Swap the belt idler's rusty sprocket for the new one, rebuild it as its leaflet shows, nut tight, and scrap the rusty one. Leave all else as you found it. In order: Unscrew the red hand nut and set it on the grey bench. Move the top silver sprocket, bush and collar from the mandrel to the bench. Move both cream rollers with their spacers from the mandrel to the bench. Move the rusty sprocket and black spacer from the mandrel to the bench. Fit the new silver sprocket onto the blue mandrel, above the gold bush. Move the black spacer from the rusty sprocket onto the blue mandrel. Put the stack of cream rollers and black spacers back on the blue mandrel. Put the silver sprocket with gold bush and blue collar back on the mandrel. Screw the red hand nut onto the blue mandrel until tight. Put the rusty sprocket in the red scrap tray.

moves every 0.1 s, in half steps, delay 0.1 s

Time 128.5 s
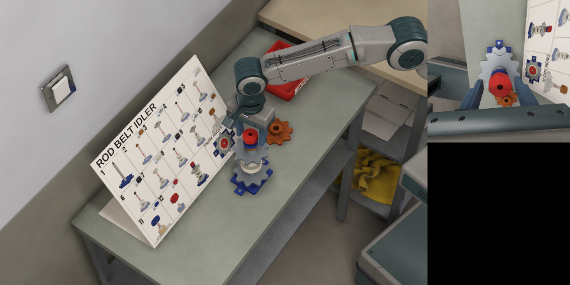C553 R502864520500600500409500542054e589793530

R502500501500384500500
R500500500501386498500
R500500500501386498500
R500500500500384500500
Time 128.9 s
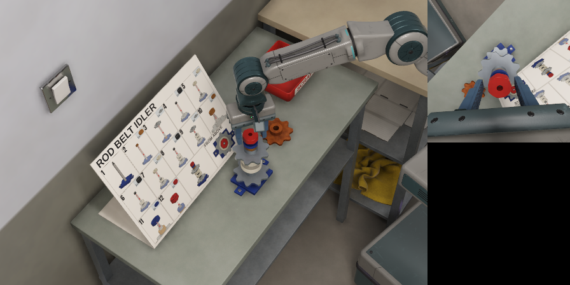C553 R502864520500600500408500461054e589793534

R502500501500384500500
R502500501500384500500
R500500500500384500500
R499500502502384501500e494510527
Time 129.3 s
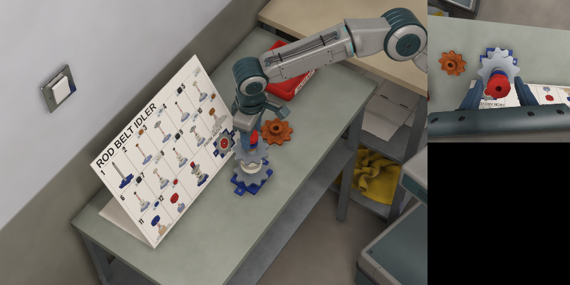C553 R502864520500600500467500406054e588794539

R499500502502386501500
R500500500501386498500
R501498498501384498500
R502500501500384500500
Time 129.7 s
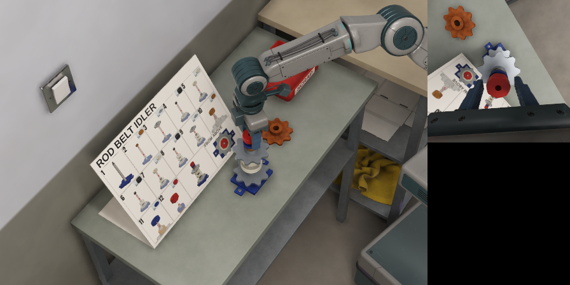C553 R502864520500600500547500412054e587796544

R502500501500384500500
R502500501500386500500
R498500499500386500500
R499502502500384500500
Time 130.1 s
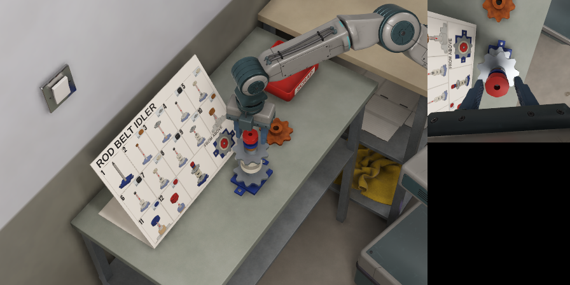C553 R503864520500600500594500467054e586798548

R500500500500384500500
R502500501502384501500e493516523
R500500500502384501500
R499500502500384500500
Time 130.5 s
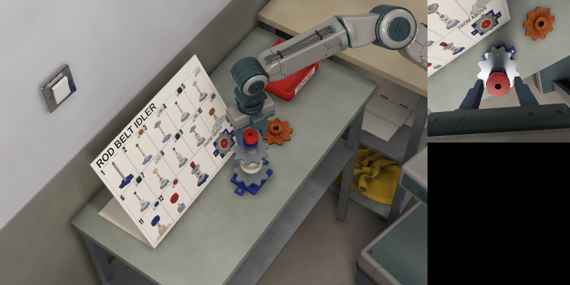C553 R502864520500600500583500556054e584801552

R500500500500392500500
R502500501500432500500
R502500501500474500500
hold
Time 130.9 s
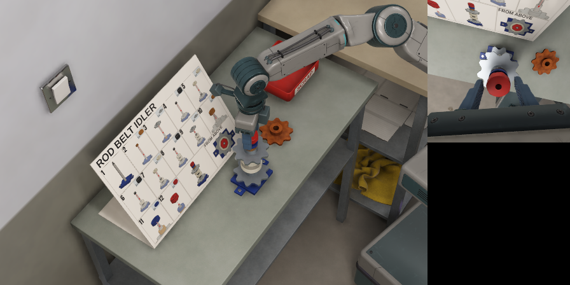C553 R502864520500600500527500596054e583804555

hold
R500500500500546500470
R501500498500592500500
R501498498500614500500
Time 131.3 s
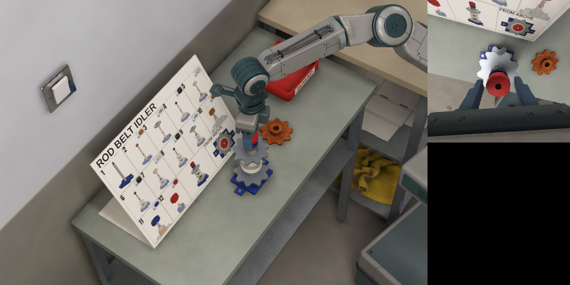C553 R502864520500600500535500594043e584803555

R502498501500616500500
R502498501500616500500e506488487
R502498501500616500500
R502498501500616500500
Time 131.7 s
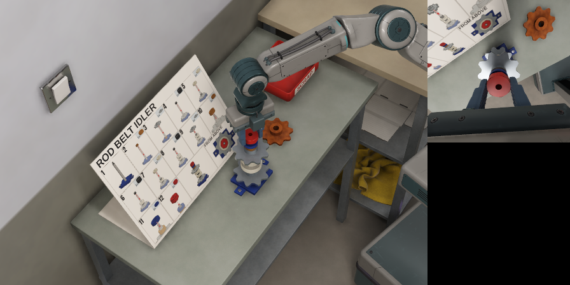C553 R502864520500600500593500537038e585801551

R504498501499616502500
R504498501499616502500
R504498501499616502500
R506498502500616500500
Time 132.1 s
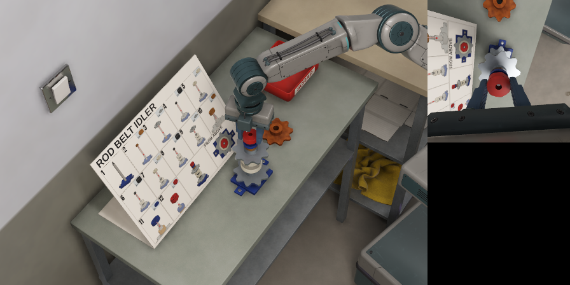C553 R502864520500600500590500456038e586798547

R506498500500616500500
R506498500500616500500
R506498500500616500500
R506498500498616499500
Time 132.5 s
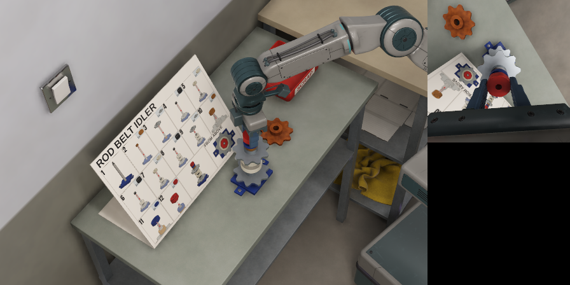C553 R502864520500600500528500404038e587796542

R507498498498616499500
R507498498498616499500e504492485
R507498498498614499500
R507496498498614499500
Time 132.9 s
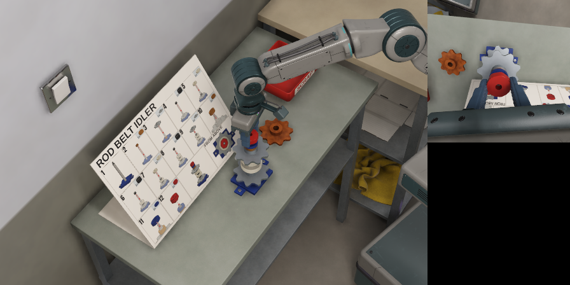C553 R502865520500600500456500410038e588794538

R505496495498616501500
R505496495498616501500
R506496493498616501500
R504496493499616502500
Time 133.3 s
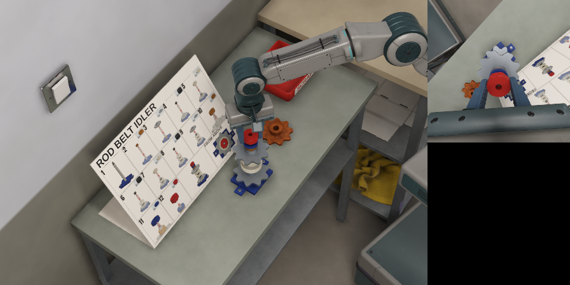C553 R502865520501600500402501482038e588793533

R504496495499614502500
R504496495499614502500
R502496494499608502500
R502496494499570502500
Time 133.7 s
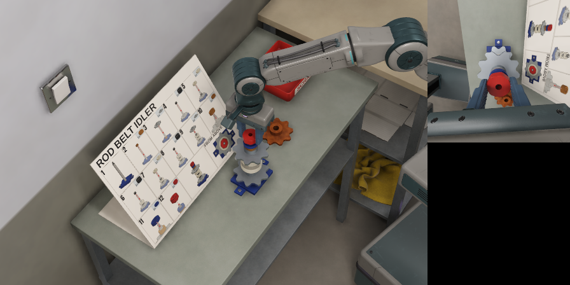C553 R502865520501600500420501560038e589793528

hold
R502496494499504502500
R501496496
R502498501500500500500
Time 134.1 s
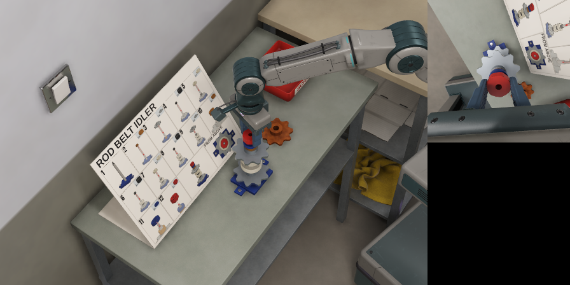C553 R502865520501600500443500582038e589793527

hold
hold
hold
R502500501500500500500
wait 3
R500498500500492500516
